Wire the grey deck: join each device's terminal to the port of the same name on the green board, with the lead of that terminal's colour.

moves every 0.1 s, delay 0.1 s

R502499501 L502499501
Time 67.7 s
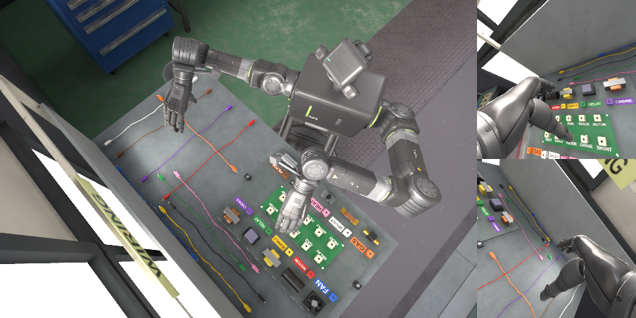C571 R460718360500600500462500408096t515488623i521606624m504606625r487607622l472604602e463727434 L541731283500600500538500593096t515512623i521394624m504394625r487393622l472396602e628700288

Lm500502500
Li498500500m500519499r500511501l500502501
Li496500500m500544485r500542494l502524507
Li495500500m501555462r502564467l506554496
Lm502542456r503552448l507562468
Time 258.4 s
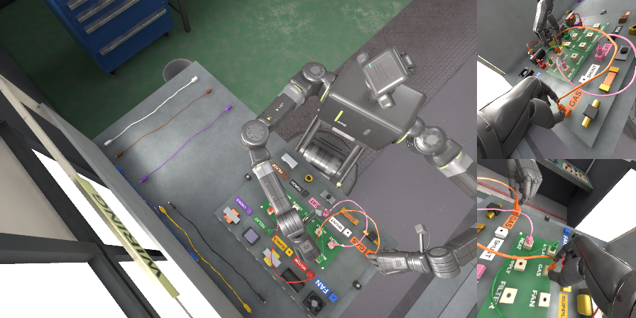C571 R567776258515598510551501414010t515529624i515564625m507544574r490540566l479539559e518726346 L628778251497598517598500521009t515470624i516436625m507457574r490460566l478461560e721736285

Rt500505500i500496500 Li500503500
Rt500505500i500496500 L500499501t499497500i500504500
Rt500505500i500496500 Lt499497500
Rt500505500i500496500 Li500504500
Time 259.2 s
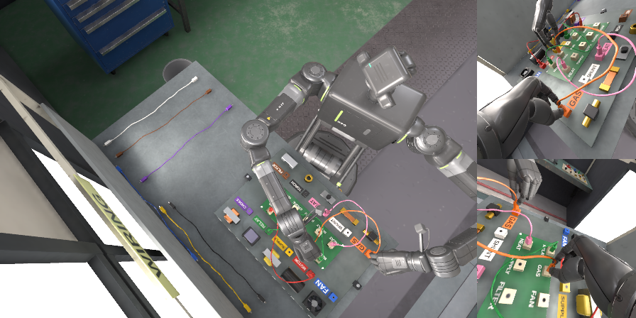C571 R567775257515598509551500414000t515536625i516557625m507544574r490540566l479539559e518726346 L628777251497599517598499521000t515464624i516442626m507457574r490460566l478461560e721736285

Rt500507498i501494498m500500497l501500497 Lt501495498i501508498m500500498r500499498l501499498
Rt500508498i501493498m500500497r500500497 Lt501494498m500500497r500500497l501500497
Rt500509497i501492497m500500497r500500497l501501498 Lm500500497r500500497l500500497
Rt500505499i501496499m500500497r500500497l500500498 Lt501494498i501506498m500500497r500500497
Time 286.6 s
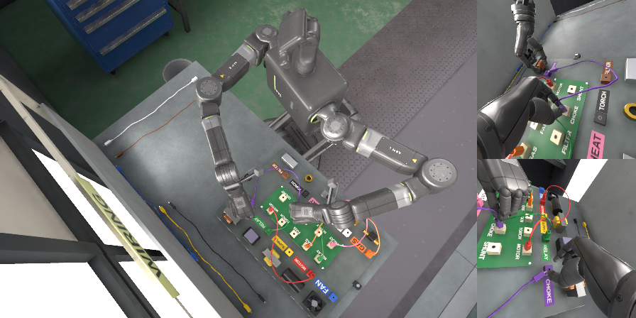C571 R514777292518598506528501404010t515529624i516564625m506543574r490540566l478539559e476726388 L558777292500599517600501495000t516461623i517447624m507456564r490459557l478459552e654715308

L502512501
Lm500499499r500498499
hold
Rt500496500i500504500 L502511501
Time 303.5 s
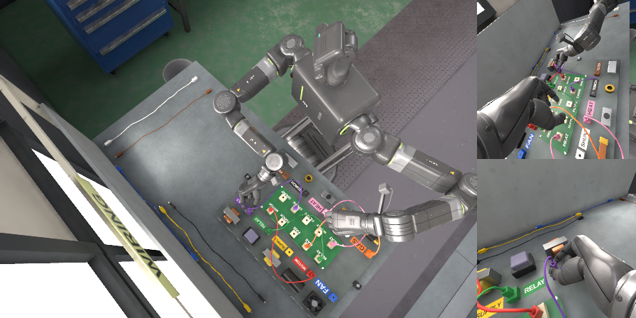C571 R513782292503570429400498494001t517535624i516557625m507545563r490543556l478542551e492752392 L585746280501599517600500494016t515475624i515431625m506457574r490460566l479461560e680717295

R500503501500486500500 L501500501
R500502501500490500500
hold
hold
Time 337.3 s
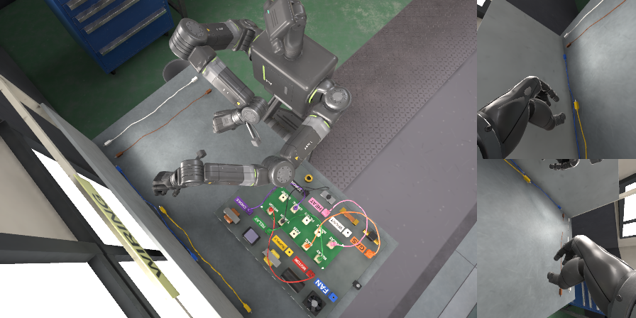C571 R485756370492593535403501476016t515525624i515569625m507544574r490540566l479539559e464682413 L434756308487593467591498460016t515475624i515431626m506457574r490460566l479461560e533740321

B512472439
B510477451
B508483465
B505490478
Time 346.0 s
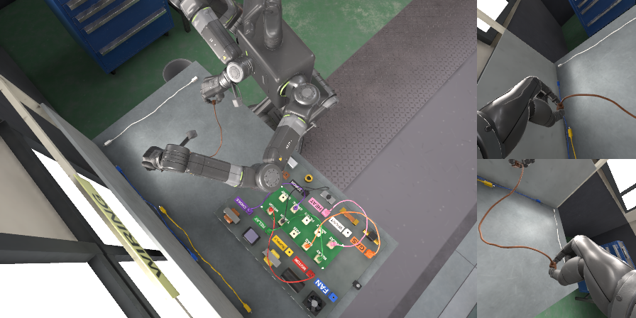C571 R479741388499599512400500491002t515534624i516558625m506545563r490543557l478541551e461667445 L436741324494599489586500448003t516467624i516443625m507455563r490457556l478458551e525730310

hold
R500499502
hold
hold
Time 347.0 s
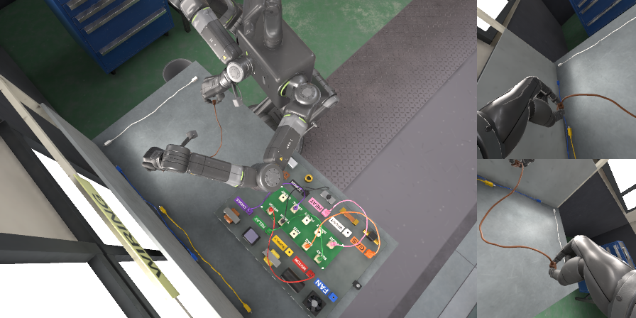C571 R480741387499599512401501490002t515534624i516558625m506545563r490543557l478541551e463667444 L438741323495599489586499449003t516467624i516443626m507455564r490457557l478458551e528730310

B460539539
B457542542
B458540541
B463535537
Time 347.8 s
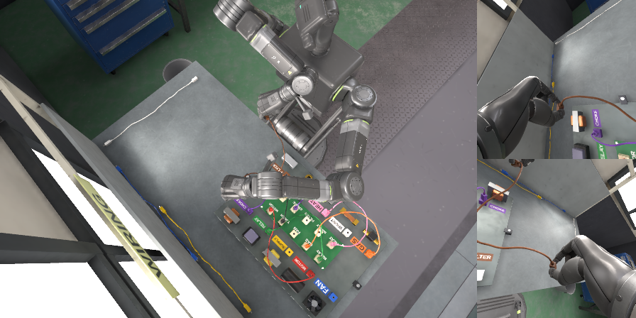C571 R530741371496599512404499471002t515534624i516558625m506545563r490543557l478541551e501667424 L501740299496599488594500466003t516467624i516443626m507455564r490457557l478458551e591730303

hold
hold
hold
hold
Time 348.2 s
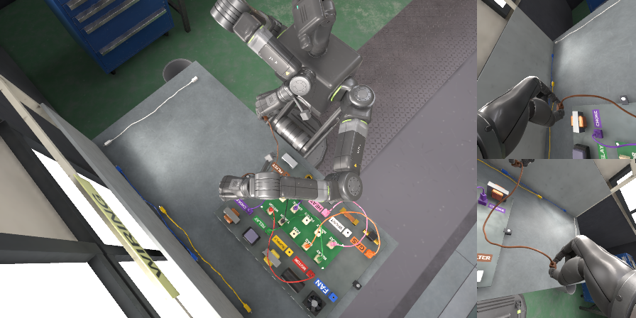C571 R529741371497599512404500471002t515534624i516558625m506545563r490543557l478541551e501667424 L499741299496599488594499466003t516467624i516443626m507455564r490457557l478458551e590730303

hold
hold
hold
hold
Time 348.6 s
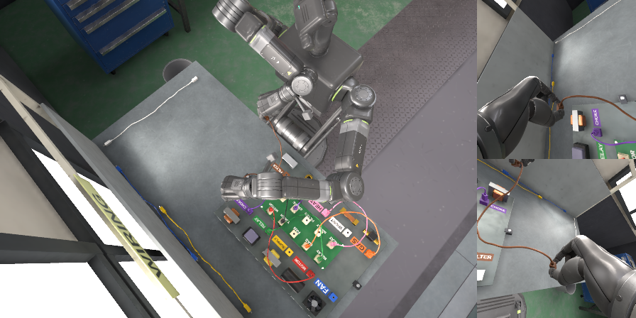C571 R529741371496599512404500471002t515534624i516558625m506545563r490543557l478541551e501667423 L500740299496599488594500466003t516467624i516443626m507455564r490457557l478458551e591730303

hold
L502499502
R502500500499498500500 L505499501501499500500
R504500496497496499500 L511500499503498499500
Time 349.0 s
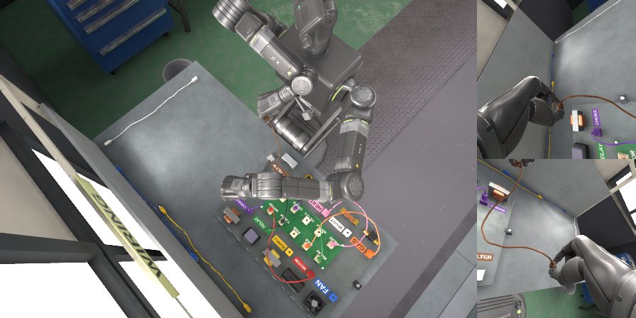C571 R529741371496599512404500471002t515534624i516558625m506545563r490543557l478541551e501667423 L500740299496599488594500466003t516467624i516443626m507455564r490457557l478458551e591730303

R508500489493490497500 L523500495507497498500
R512500481489485495500 L536500491511496497500
R515501476486481493500 L546502487515494497500
R516503473485479491500i501492497 L551504486517493497500
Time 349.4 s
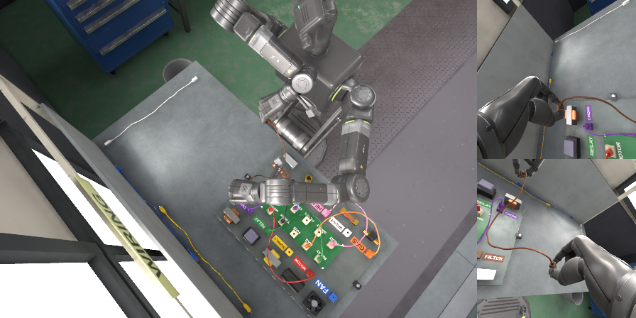C571 R532741366499600503409500459002t515534624i516558625m506545563r490543557l478541551e499668424 L508740297499600497595500470003t516467624i516443626m507455564r490457557l478458551e597731302

R515506473485478489500t501510497i502491496r500500499 L552506486517493497500t500491498i501509497
R515508472486478488500t501512496i502489496 L553508486517493497500t501490497i502511496r500500499
R514511471487478488500t501513496i502488496e470529495 L552511487517493498500t501488496i502513495m500500499e537509502
R514514471488478487500t501515495i502486495e470534493 L553514486517493499500t501486495i502514494
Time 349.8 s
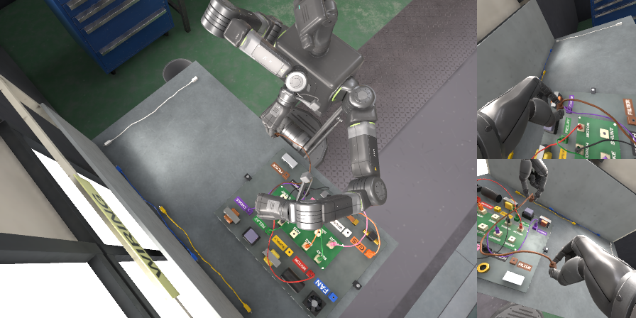C571 R539743353515598485425501434002t515534624i516557625m506545563r490543556l478541551e490674423 L530743291502598521598502480002t515466624i516443626m507455564r490457557l478458551e613736301

R515518470489477486500t502516495i503484494e468542491 L554517486516494500500t501488496i502512495l500500499
R515523469490478485500m500500499e469549488 L553521487516494500500t501493498i501507498
R513530469491479484500i502484494 L553528487516494500500
R512535472493481485500 L549533487515495500500l500500501
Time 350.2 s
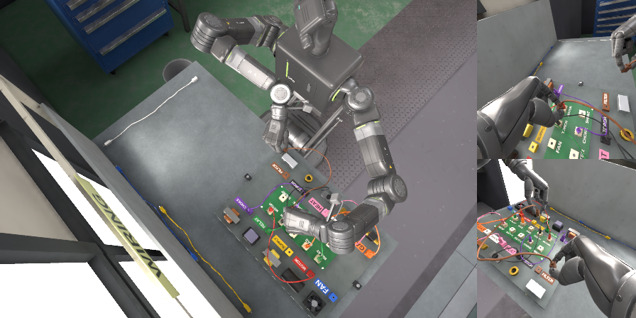C571 R546750340539590479450501413001t515535624i518558625m506545563r490543556l478541551e479689420 L551750286500590543599505490002t515467624i516443625m507455563r490457556l478458551e632740303

R511545477495484489500 L541542490512496500500m500500501
R508550484496489492500e492555484 L529547494508497500500
R505547493e495545489 L515543498504499500500
R501539499499499498500e498534493 L505535501
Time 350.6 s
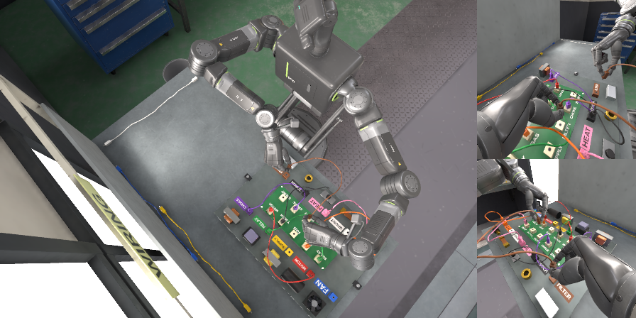C571 R551766330557581483471500404001t515535624i516557625m506545562r490543556l478541551e473711413 L568766281496581558600506498002t515467624i516443626m507455563r490457556l478458551e644744308

R500525501e499522496 L500522502t501492498i502510497l501500500
R500514502t502510497i502489496l500501500 L500512503t500493498i501509497
Rt502506498i501494498 L500504502
Rm500500501
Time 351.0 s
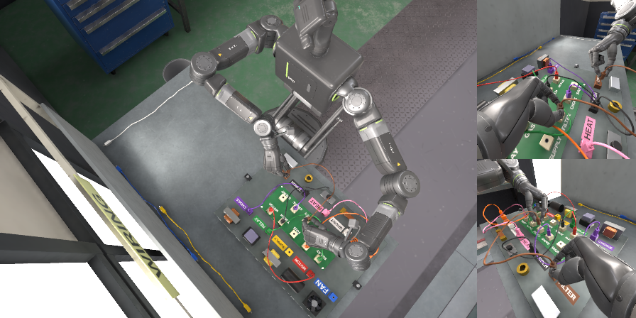C571 R551778329559579483472500404001t515535624i516558625m506545562r490543556l478542551e472721411 L569776281496580559600506498003t515467624i516443626m507455564r490457556l478458551e645747309

Rl501500501
hold
hold
hold
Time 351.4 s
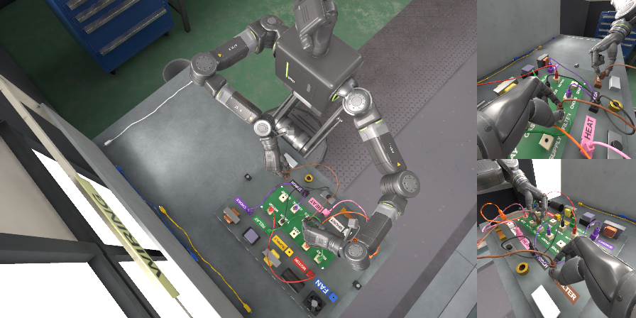C571 R551778329558579483472500404002t516534624i516558625m506545563r490543556l478542551e472721411 L569776281496581559600506498003t515467624i516444626m507455564r490457556l478458551e645747309

hold
hold
hold
hold
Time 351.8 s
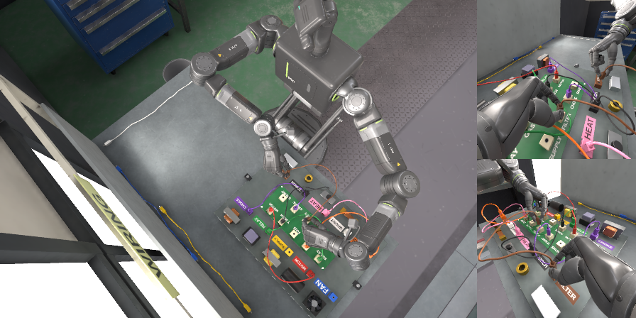C571 R551778329558579483472500404002t516534624i516558625m506545563r490543556l478542551e472721411 L569776281496581559600506498003t515467624i516444626m507455564r490457556l478458551e645747309

hold
hold
hold
hold
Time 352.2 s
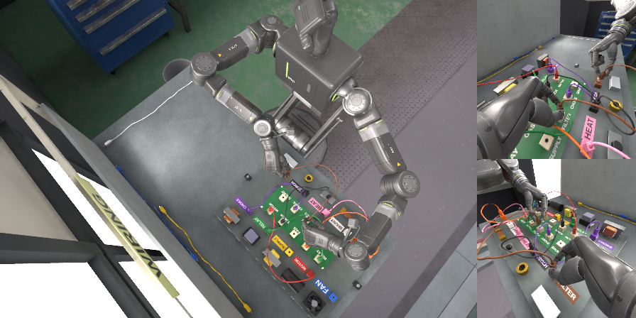C571 R551778329558579483472500404002t516534624i516558625m506545563r490543556l478542551e472721411 L569776281496581559600506498003t515467624i516444626m507455564r490457556l478458551e645747309

R501504502499500499500 L500502502501499497500
R501508502498500498500 L499504502502499495500
R500509503498501498500 L499505502503499495500
R500507503498503499500 L500505502502497497500
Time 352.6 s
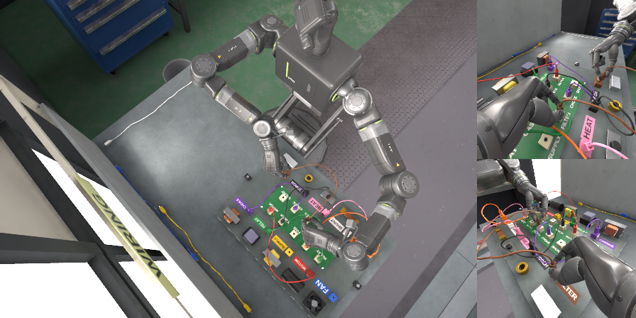C571 R551780329560578482472499404002t516534624i516558625m506545563r490543556l478542551e472724412 L569777281499579561600502499003t515467624i516444626m507455564r490457556l478458551e644747309

R501506503499509500500 L502506502501492498500
R502506503499514500500 L503505502500486499500
R502505504500517500500t500507498i501492497 L503504501500483500500t501491498i501509497
R502505503500518500500t499509498i501490497e509516491 L503504501500482500500t501489497i502511496
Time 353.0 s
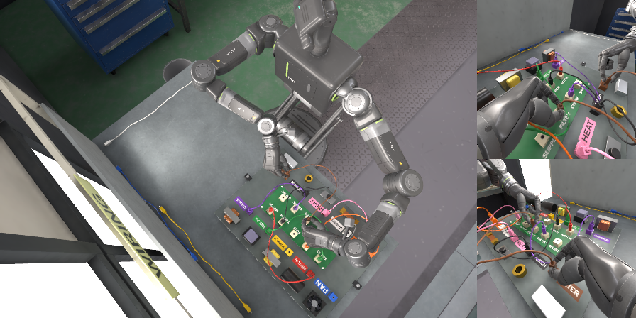C571 R551782329557577472459498409002t517535624i516558625m506545563r490543556l478542551e471732412 L569779281493579561599499512003t515467624i516444625m507455564r490457556l478458551e648747310

R502504503500517500500t500511497i502489496e511511489 L503504501500482500500t501488497i502512496m500500499
R503503503500514500500t500513496i502487495 L504504502500485500500t501486496i502514495
R502503503501503500500t500514495i502486495 L502504503500497500500t502484495i503515494
R500503502501491501500t500516494i502484494 L499504504499509500500t501482494i503517493
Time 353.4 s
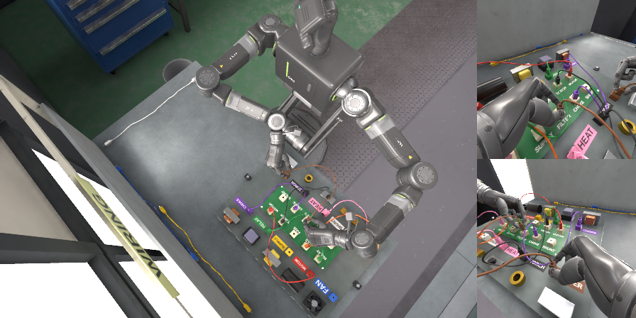C571 R552782330550577461441498419002t516535624i516557625m506545563r490543556l478542551e475736408 L570779281480578559594500533002t515467624i516444625m507455563r490457556l478458551e657741314

R497503500500484501500l500500499 L496504503499516500500
R496503499500483500500i503484494 L496503502500517500500
R498503498501483500500m500500499e493485508 L497503501501518499500l500500499
R499503498501483500500 L498503501500517499500
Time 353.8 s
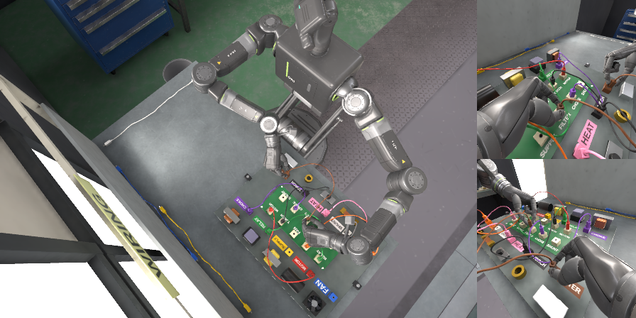C571 R551782329557577472459497409001t516535624i516557625m506545563r490543556l478542551e472734411 L569779281492579561599500513002t516467624i516445625m507455563r490457556l478458551e651746311

R500502499500486500500 L499504502500515500500
R500502500500490500500 L500504503500511500500
R500502501500495500500 L500503503
hold
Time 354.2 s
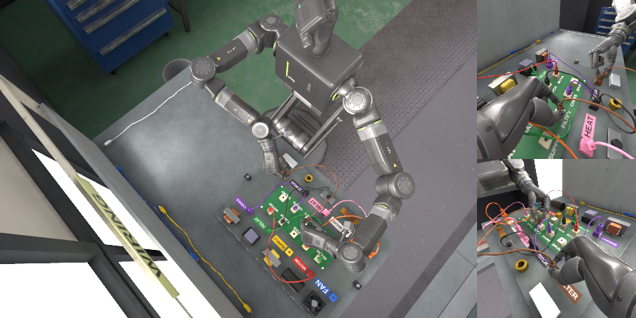C571 R551782329561578483475498403001t516535624i517557625m506545562r490543556l478542551e471728412 L569780281502579561600500496002t516467624i516445625m507455563r490457556l478458551e642749308

hold
hold
hold
L502504502501493499500
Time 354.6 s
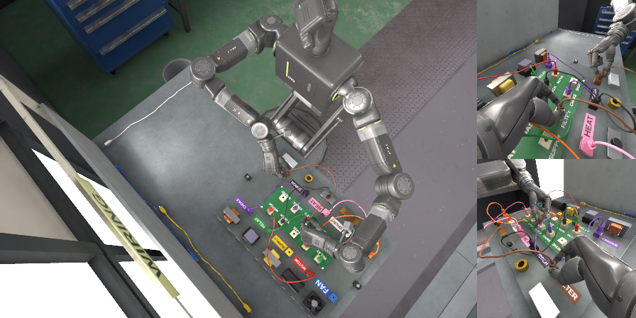C571 R551782329561577483476498403001t516535624i517557625m506545562r490543556l478542551e471728412 L569780281503579561600500495002t516467624i516445625m507455563r490457556l478458551e641749308

L503505502501485500500
L504505502500480500500
L503505503500482500500e524490510
L501505502500495499500
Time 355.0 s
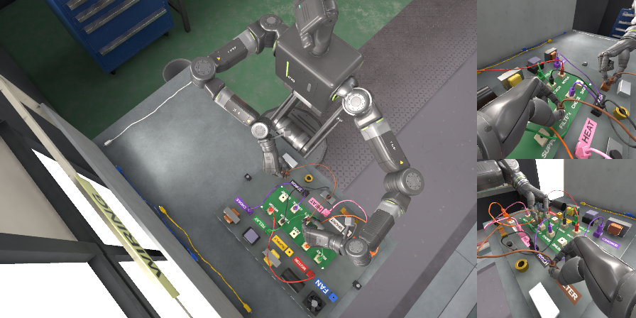C571 R551782329561577483476498403001t516535624i517557625m506545562r490543556l478542551e471728412 L569780281490579561599500515002t516467624i516445625m507455563r490457556l478458551e649747311

L499504502500510499500
L498504502501519500500
L498504503501520500500
L499504503500513500500
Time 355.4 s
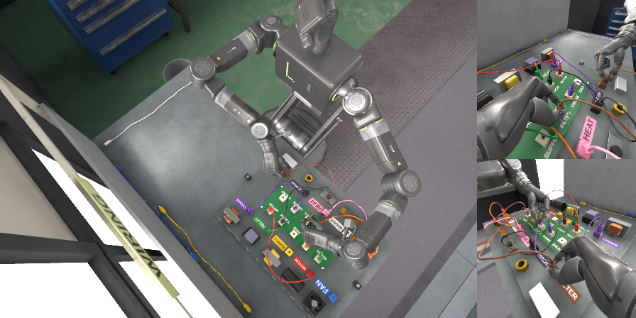C571 R551782329561577483476498403001t516535624i517557625m506545562r490543556l478542551e471728412 L569780281498579562600500503002t516467624i516445625m507455563r490457556l478458550e646747310

L500504503500506499500
hold
hold
R500501501t500512497i501488496 L500502502t501483494
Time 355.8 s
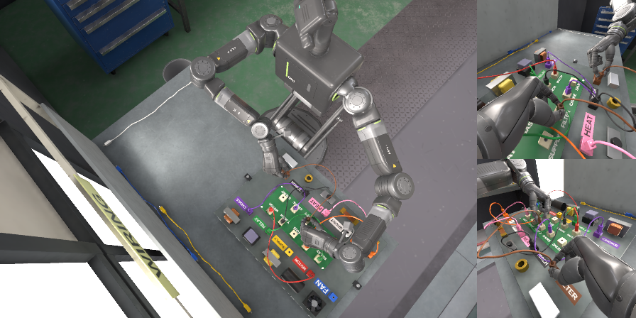C571 R551782329561577483476498403001t516535624i517557625m506545562r490543556l478542551e471728412 L569780281503579562600500495002t516467624i516445625m507455563r490457556l478458550e641749308

R500500502t500504499i500496499 L500500502t500487496i502511496m500500502r500501502l500501501
Rt500499500i500501500 L501499502t500496499i500500499m500501504r500501503l501501503
Rt500499500 L501500502t499503500i499492500m499501509r500502508l501502507
Rt500498500i500502500 Lt499504500i499492500m499501506r500501505l501501505
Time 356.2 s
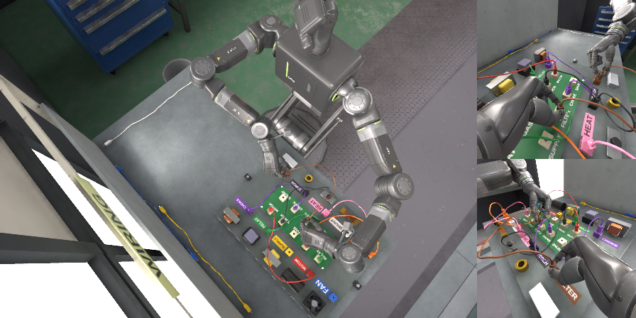C571 R551782329561578483476498403003t516533624i516559625m506545562r490543556l478542551e471728412 L569780281504579562600499495003t516467624i516443625m507456566r490458558l478459552e641749308

R501500501500500501500t500498500i500502500 L500500503499500500500t499504500i499492500l500501503
R501498501501500505500t500497500i500503500 L500498503495500501500i500496500m500500502r500500502l500500502
R502496501503500510500e513472488 L501495504490500501500i500499500m500500502
R505493502505500516500t500499500i500502500m500499503r500499502l500499502e523457482 L502492505484500501500m500500502r500500502
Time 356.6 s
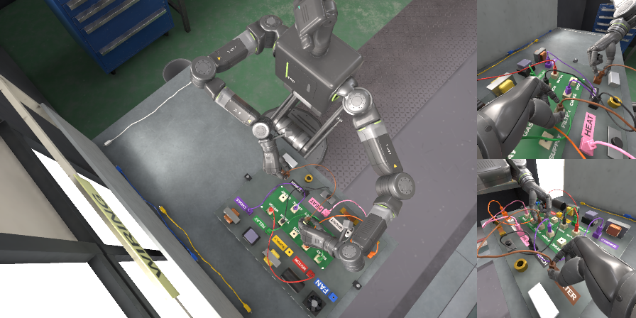C571 R551782329557580484476498403007t516531624i516561625m506545562r490543556l478542551e471726412 L569780281503581558600500494010t515471624i515435625m506456571r490459563l478461557e642749308

R506491501506500521500i499502500m500499504r500499504l500499503 L502491506479500501500t500499500m500500502r500500502l500500502
R506490501506500524500m500499508r500497505l501498506e534459480 L502491506476500501500m500500502
R505491501506500524500t499499500m500501505r500499506l501499503e532475481 L502492507477500501500
R504493502505500518500m500500503e522490486 L501494506482500501500
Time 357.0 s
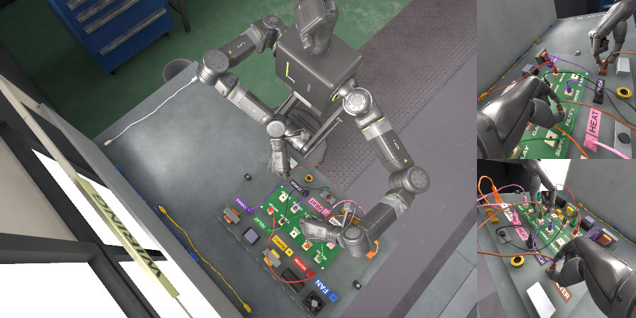C571 R552779329531595491476499403009t516530624i516564625m506543568r490540560l478540555e482708404 L570777282502595532600499494009t515470624i516435625m506457574r490459566l478461560e651743311

R503496502504500512500m500500502r500500504l500500502e514498490 L500496504488500501500
R501498501502500506500m500500502r500500502l500500503e507503494 L500498503494500500500
Rm500500502r500500502l500500502
Rm500500502l500500502
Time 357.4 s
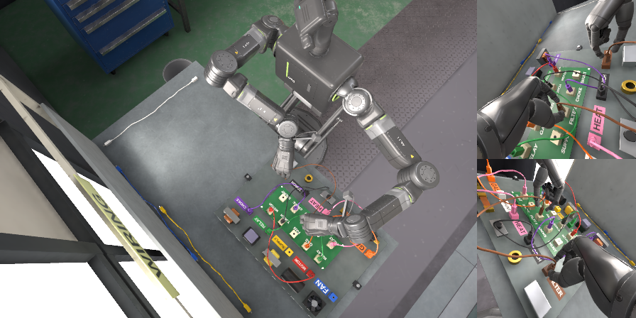C571 R553777329517599496476500403010t515529624i515564625m506544571r490540565l478540558e490705400 L570775282502598518600499494009t515470624i516435625m506457574r490459566l478460560e657739314

Rm500500502r500500501
Rm500500502
Rm500500502l501499501
L501500501
hold
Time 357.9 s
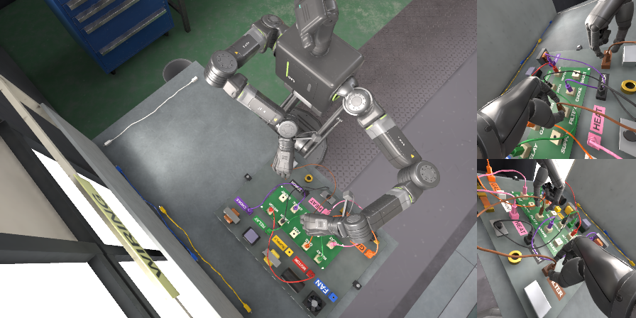C571 R553778329517599496476500403009t515529624i515564625m506544574r490540566l479539559e490705400 L570775282502598518600499494009t515470624i516435625m506457574r490459566l478460560e657738314

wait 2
Rt500505500i500495500 L501500501t500496500i500504500
Re496510499 L500500501499500501500
R500501501i500495500e494514499 L500501501t500496500i500504500
R499501501t500504500i501494500e494515499 Lt500496500i500505500
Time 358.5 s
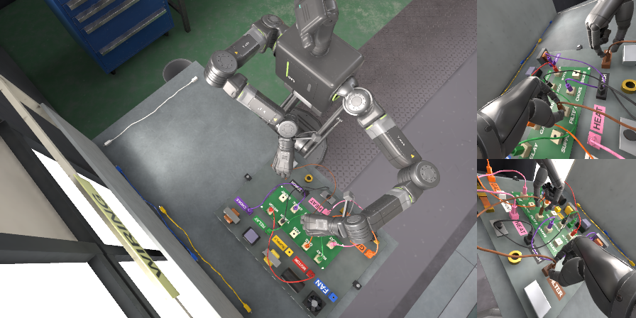C571 R553778329517599496476500403005t515533624i515561626m506544574r490540566l479539560e489706400 L570776282501598517600500494005t515468624i516438625m506457574r490459566l478461560e657738314

Rt500504500i501494500e496509500 L501499501t500496500i500505500
Rt500502500i501494500 Lt500496500i500505500
Rt500503499i500496498 Lt500498499i500503499
Rt501507498i501492497m500500498r500500498l500500498 Lt501494498i501507497m500500498r500500499l501500499
